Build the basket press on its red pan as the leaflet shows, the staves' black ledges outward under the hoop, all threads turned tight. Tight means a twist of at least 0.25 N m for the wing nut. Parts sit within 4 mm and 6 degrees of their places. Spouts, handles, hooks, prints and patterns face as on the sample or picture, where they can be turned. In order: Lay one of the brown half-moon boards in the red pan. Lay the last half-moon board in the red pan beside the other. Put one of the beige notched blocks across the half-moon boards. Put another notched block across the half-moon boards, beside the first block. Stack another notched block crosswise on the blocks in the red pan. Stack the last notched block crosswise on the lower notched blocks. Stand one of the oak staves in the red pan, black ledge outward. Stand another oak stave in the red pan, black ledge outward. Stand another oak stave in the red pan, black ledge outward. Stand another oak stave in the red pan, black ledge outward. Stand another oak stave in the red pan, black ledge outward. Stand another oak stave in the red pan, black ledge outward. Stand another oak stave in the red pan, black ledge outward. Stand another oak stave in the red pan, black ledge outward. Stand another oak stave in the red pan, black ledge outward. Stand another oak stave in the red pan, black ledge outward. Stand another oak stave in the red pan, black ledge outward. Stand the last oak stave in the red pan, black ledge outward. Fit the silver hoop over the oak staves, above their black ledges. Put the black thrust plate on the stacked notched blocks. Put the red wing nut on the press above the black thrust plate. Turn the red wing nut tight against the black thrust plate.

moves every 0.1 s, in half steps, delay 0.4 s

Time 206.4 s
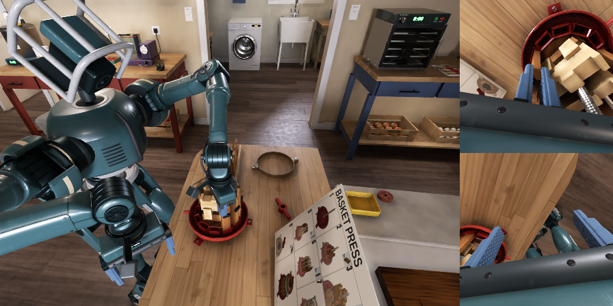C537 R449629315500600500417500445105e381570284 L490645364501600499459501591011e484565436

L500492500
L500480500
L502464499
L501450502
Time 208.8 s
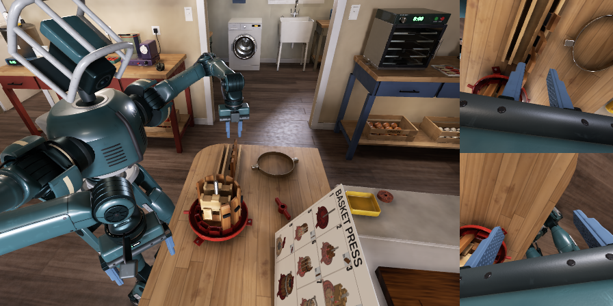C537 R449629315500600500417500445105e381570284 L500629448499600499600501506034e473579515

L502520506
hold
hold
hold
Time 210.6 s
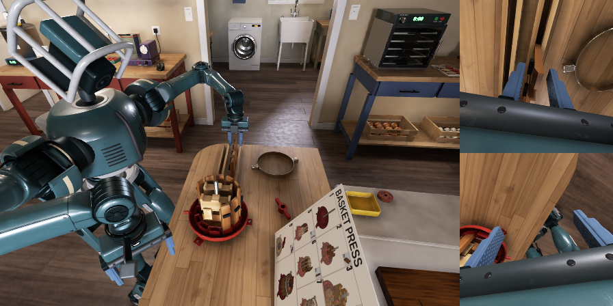C537 R449629315500600500417500445105e381570284 L502651461501600499599499489034e463591526

hold
hold
hold
L500488500
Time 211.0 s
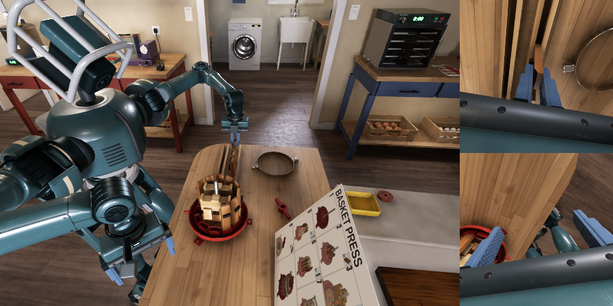C537 R449629315500600500417500445105e381570284 L502650461501600499599499489012e463591526

L500476500
L498468501
L492468501
L478472503500498500500
L465474502
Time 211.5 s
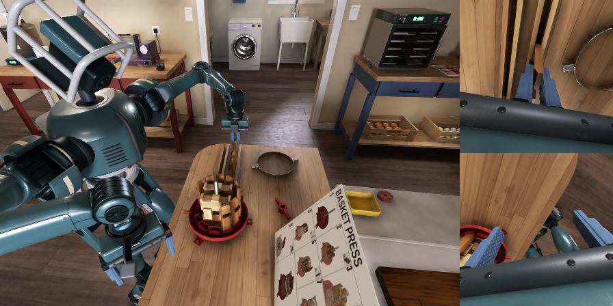C537 R449629315500600500417500445105e381570284 L502649461501600499599499489011e463591526

L456470488500494500500
L448462471500488500500
L446450447500480500500e524464479
L447440425500472500500e545440457
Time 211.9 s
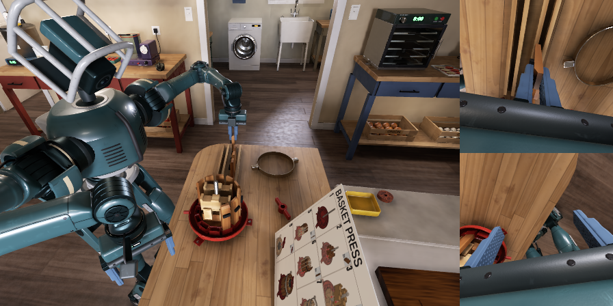C537 R449629315500600500417500445105e381570284 L498642462501600499599499490011e462591527

L451438411500462500500e553424439
L455438401498454501500e554414422
L461438397498450501500e549412407
L466440393498450501500e538414400
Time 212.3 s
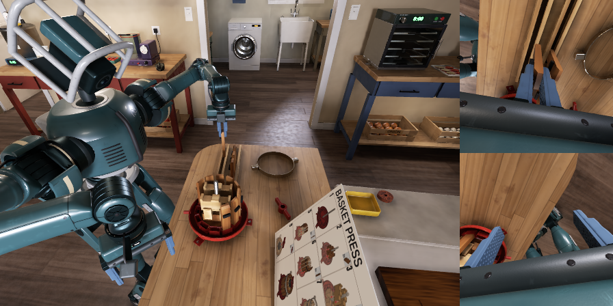C537 R449629315500600500417500445105e381570284 L485631451502600500600498504011e466584523

L469442392498452501500e525416394
L472442389498452501500e513420390
L476446388498450501500e503430387
L477452385498450501500e495438386
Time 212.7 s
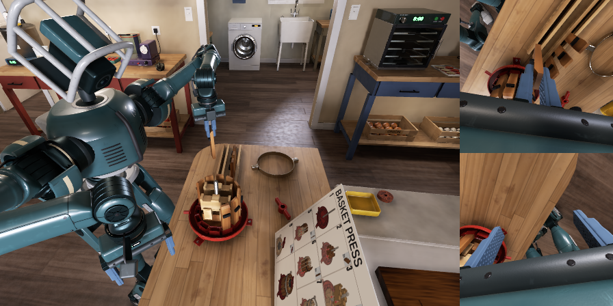C537 R449629315500600500417500445105e381570284 L477619432502600500594498535011e474569510

L480462380498450501500e487448382
L486474380498452501500
L498498382498452501500
L508522387500454500500
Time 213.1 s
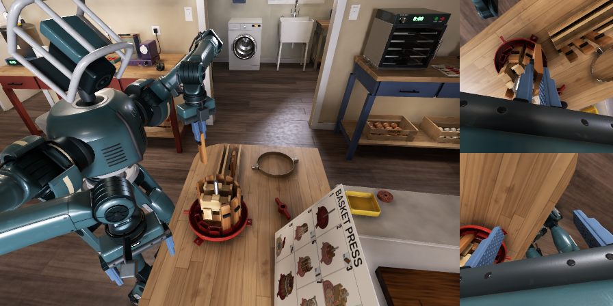C537 R449629315500600500417500445105e381570284 L471607407501600501574499567011e477552485

L521552400500454500500
L533576417497456499500
L541594440497464499500
L545602457499472498500
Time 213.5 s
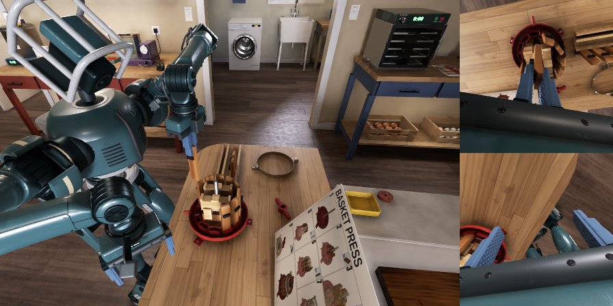C537 R449629315500600500417500445105e381570284 L469603381500600501545499589011e474543459

L542596473499482498500e517542463
L535580486498492501500e515536476
L526556495e513526487
L516534499e511518494
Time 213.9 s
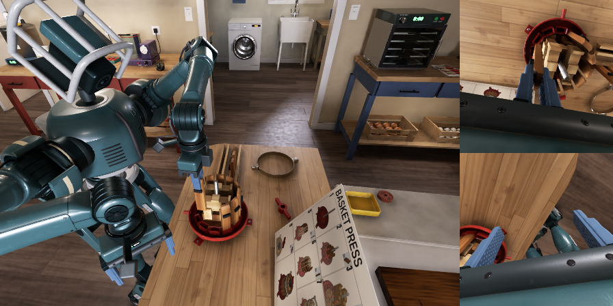C537 R449629315500600500417500445105e381570284 L475620364500600501517499599011e475549439

L508514499
hold
L501500502
hold
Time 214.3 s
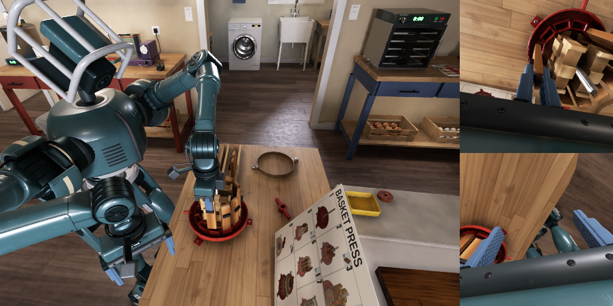C537 R449629315500600500417500445105e381570284 L482635361500600500511500599011e478557433

L501500502
L501502504
L502506506
L500506506499500498500
L500506506
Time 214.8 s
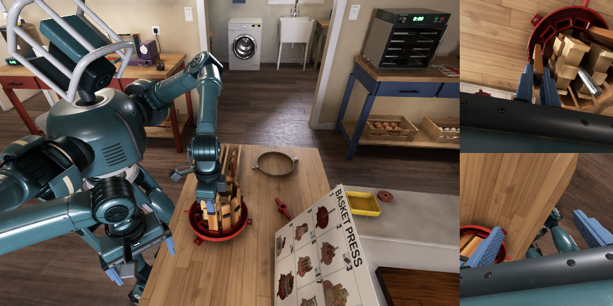C537 R449629315500600500417500445105e381570284 L482636361500600500511500599011e479558433

L500506506
L500506506498500501500
L500506506
L500506506
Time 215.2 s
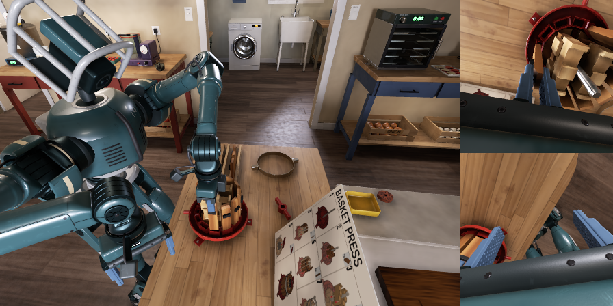C537 R449629315500600500417500445105e381570284 L483638363501600500511500599011e479558433

L499508504
L501510502
L500510500
L500510500
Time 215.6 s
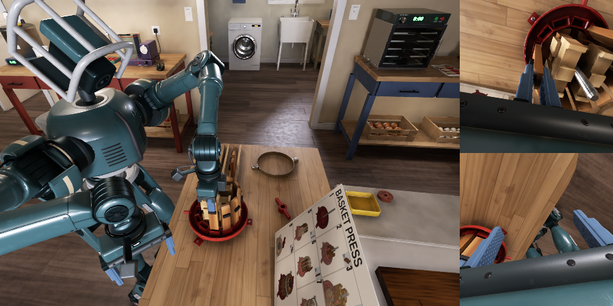C537 R449629315500600500417500445105e381570284 L483639364501600499511501599011e480558435

L500510500
L500510500
L500510500
L500510500
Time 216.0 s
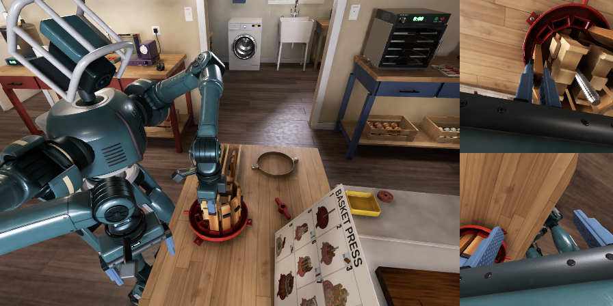C537 R449629315500600500417500445105e381570284 L483641364501600499511501599011e480559435

L500510500
L500510500
L500510500
L500508500
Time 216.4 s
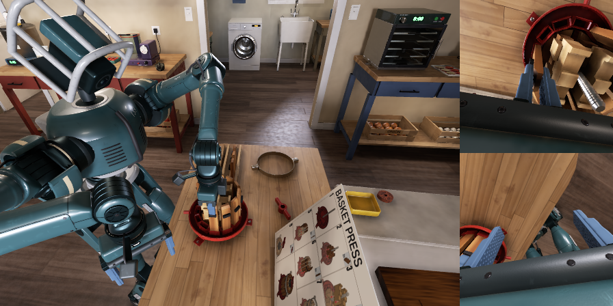C537 R449629315500600500417500445105e381570284 L483643364501600499511501599011e481560435

L500504500
hold
hold
L500500500
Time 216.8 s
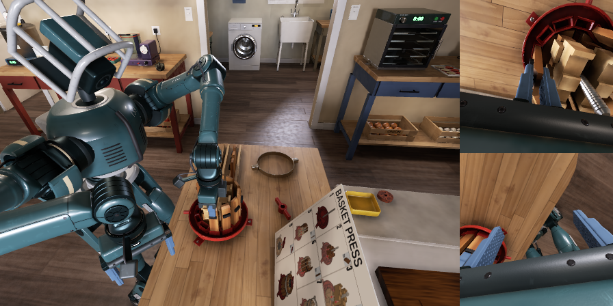C537 R449629315500600500417500445105e381570284 L483645364501600499511501599011e481561434

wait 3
L500500500500500500510
L500500500500500500508
hold
hold
L500496500
L500488500
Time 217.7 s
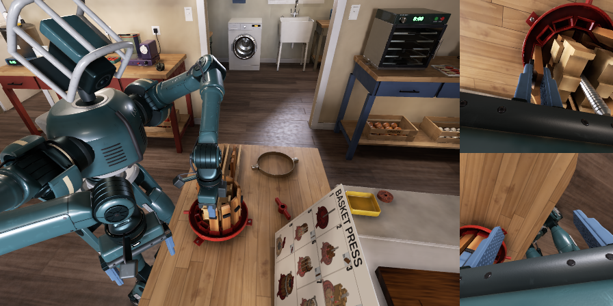C537 R449629315500600500417500445105e381570284 L483645364501600499511501599018e481561434

L500478500
L500468500
L495464504
L484472510
L475480519500504500500
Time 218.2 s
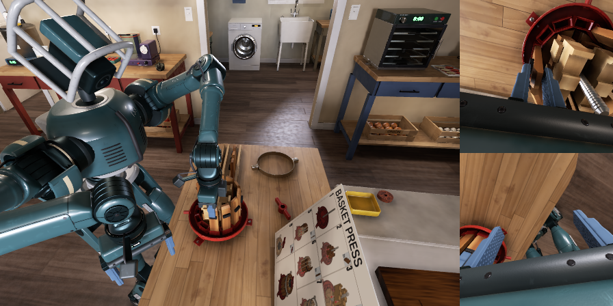C537 R449629315500600500417500445105e381570284 L483644364501600499511501599019e481560434

L469484534500510500500
L471484550500520500515
L479486568500532500500
L493488585500546500500
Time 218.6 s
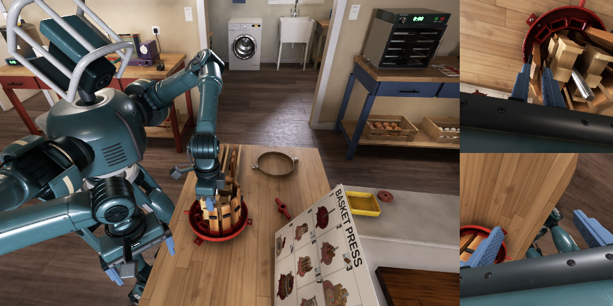C537 R449629315500600500417500445105e381570284 L481638365501600499511501599019e480557436

L509492600500558500500
L522496609503568501500
L533500614503572501500e511524617
L541502613502574499500
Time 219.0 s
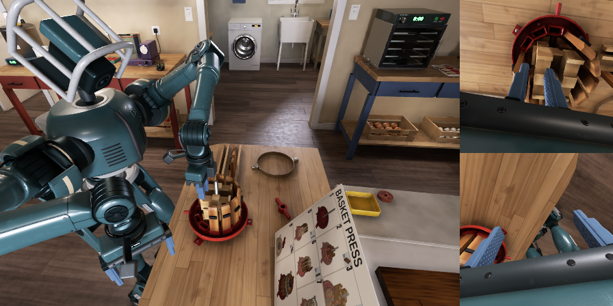C537 R449629315500600500417500445105e381570284 L475634376501600498526501597029e480552447

L545504613502574499500
L547506613503574501500
L548508610503574501500e476550610
L547510606502570499500e468548598
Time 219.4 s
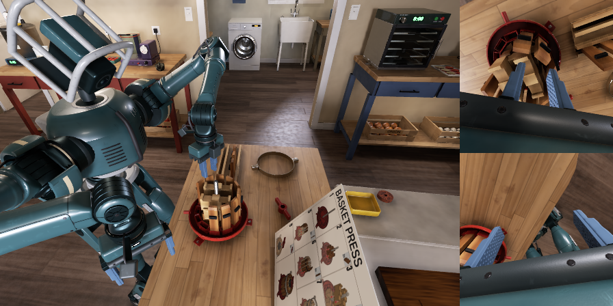C537 R449629315500600500417500445105e381570284 L479633399500600498568501573034e483555472

L545512601502558499500e464548586
L540516592502544499500e465546569
L535520577502526499500
L526522559502512499500
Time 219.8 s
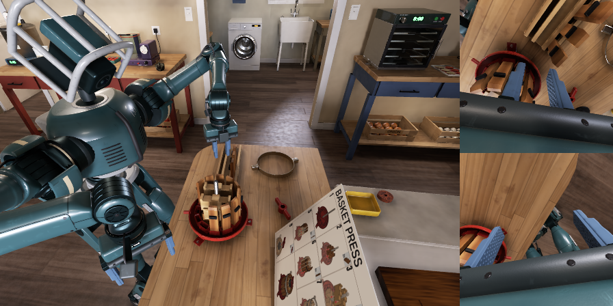C537 R449629315500600500417500445105e381570284 L489634424499600499597501525034e480565498

L516520535
L508516516
L504510505
hold
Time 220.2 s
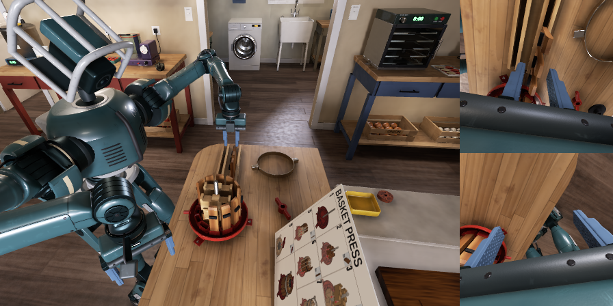C537 R449629315500600500417500445105e381570284 L498637444500600499600500491034e473576515

hold
L500506500
L498516501
L498532501502502499500
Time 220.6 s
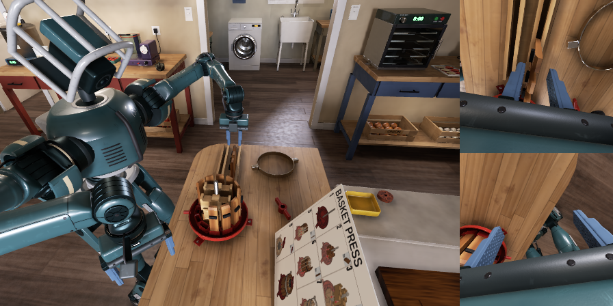C537 R449629315500600500417500445105e381570284 L500641449500600499599500489034e471579518

L500542500e508522499
L500536500e505522502
L500522500e501514504
L500510500e501508502
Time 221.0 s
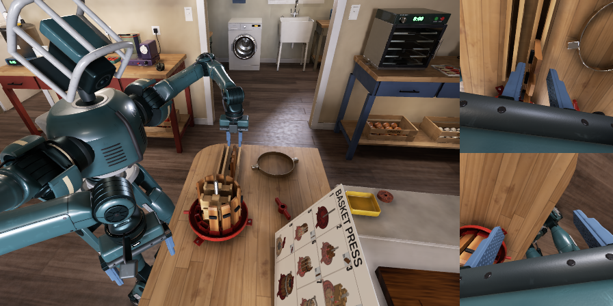C537 R449629315500600500417500445105e381570284 L500643449500600500599500489034e471580518

hold
hold
L500500500500500500466
hold
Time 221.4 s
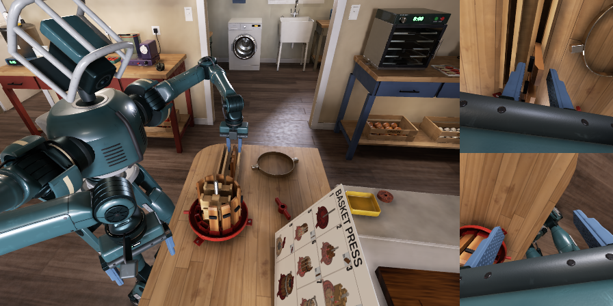C537 R449629315500600500417500445105e381570284 L500650449500600500599500488034e472583517

hold
hold
hold
hold
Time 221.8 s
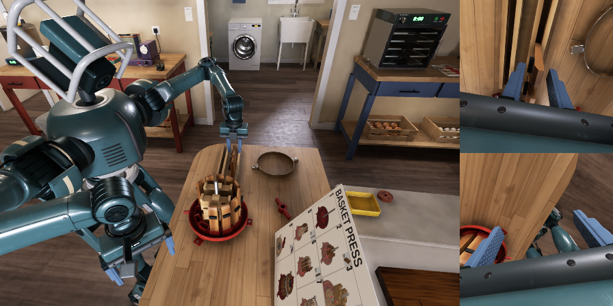C537 R449629315500600500417500445105e381570284 L500650449500600500599500488029e472584518

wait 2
L500488500
L500476500
L498468501
L492464501
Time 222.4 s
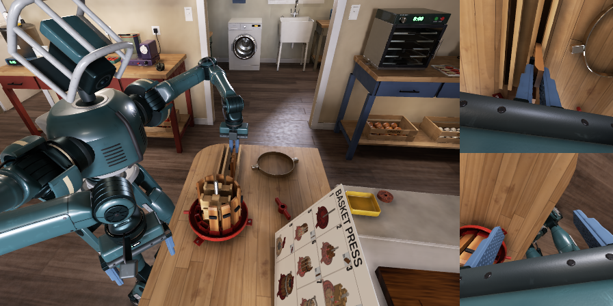C537 R449629315500600500417500445105e381570284 L500650449500600500599500488011e472584517

L478462503499498498500
L463458502500496500500
L445446487500490500500
L432436468500482500500
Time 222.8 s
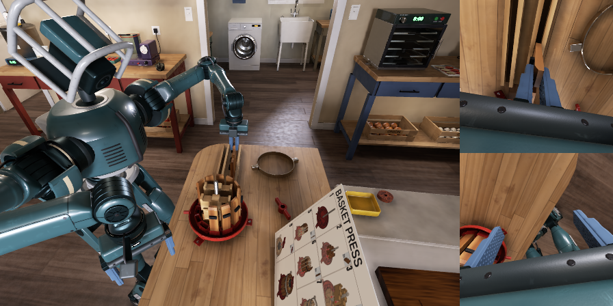C537 R449629315500600500417500445105e381570284 L500646449500600500599500488011e472583518

L428434444500474500500e517444464
L432436424501468502500e530424439
L437442408501464502500e535416416
L442448397498462501500e529416401
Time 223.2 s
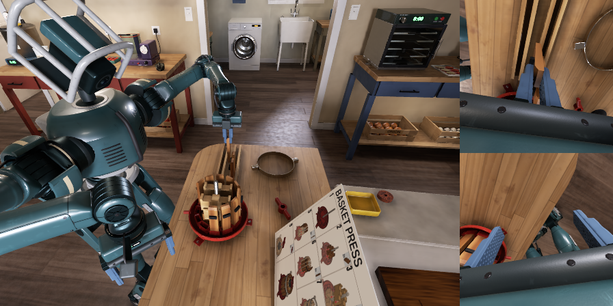C537 R449629315500600500417500445105e381570284 L492636448501600500600499492011e469582520

L448452391498460501500e522418391
L453456387498460501500e513422384
L458462383498460501500e503430379
L462470382498462501500e492444378
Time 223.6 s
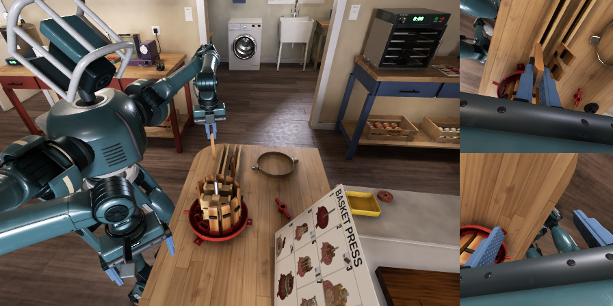C537 R449629315500600500417500445105e381570284 L477622433501600501599499515011e474567508

L469482378498462501500e486458374
L475496373498462501500e486472372
L493520380498462501500e488490379
L509546391498464501500
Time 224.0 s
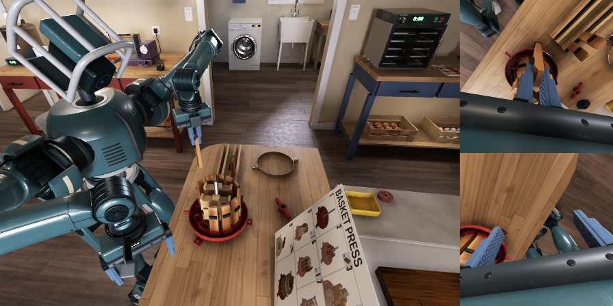C537 R449629315500600500417500445105e381570284 L466612409501600501590499544011e477550482

L528570410498468501500
L541586429497474499500
L544586451497484499500
L538574470
